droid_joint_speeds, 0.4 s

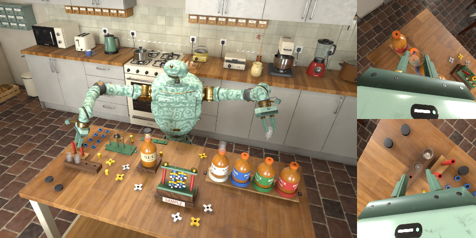R joints -25 109 33 83 111 -90 -89, 526 -608 177, 21 -33 -92, -84 -55 1, 48. L joints 127 55 -82 69 -140 104 -5, 656 484 377, 61 19 -77, 30 -96 0, 36. Torso joints 226. Base. Camera 1686 -39 1106, -84 3 -54, 2 100 2

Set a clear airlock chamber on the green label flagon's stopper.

[-0.13, -0.09, -0.02, 0.06, -0.18, 0.27, -0.21, 0.56, -0.26, 0.13, 0.02, 0.31, -0.07, -0.16, 0.39, 0.76, 0.000, 0.000, 0.000, 0.000]
